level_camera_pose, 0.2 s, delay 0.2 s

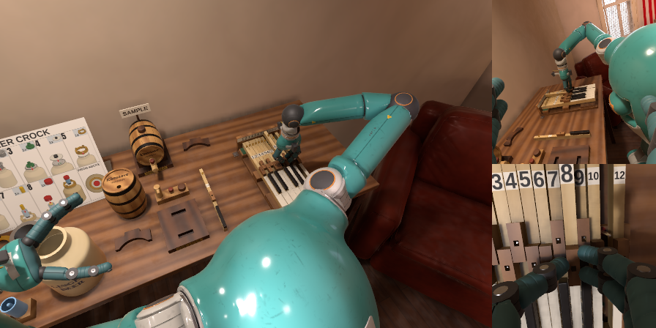R 147 801 725, 1 99 14, 92 -7 39, 8, tips 0 -13 145, 12 12 147, -12 12 146. L -306 500 260, 81 7 58, 52 35 -78, 126, tips 0 75 145, 12 -74 147, -12 -74 147. Base. Camera 893, 0 75 66, 100 0 0
R537700431501599514592493539008t500500500i500500500m500500500 L424625315581507558552535422126t500500500i500500500m500500500 B500500500

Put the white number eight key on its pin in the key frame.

R537700431501599514592493539015t500496500i500504500m500504500
